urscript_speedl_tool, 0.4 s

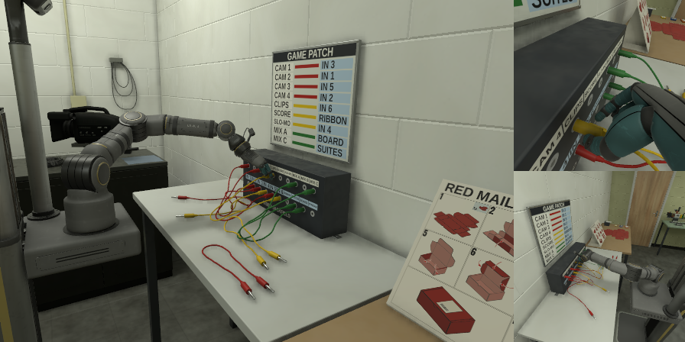R 42 310 1217, 46 80 38, 50 11 -86, 11, tips 12 27 103, 12 64 105, 5 37 55. Base. Camera 459, 0 24 97, 100 -1 0

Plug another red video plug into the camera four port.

speedl(in_tool([0.010, -0.027, -0.066, 0.24, -0.05, -0.34]), a=5)
rq_move(202)
set_thumb([0.001, -0.009, 0.003])
set_index([0.002, -0.010, 0.000])
set_middle([0.000, -0.001, 0.011])
set_base([0.000, 0.000, 0.000])
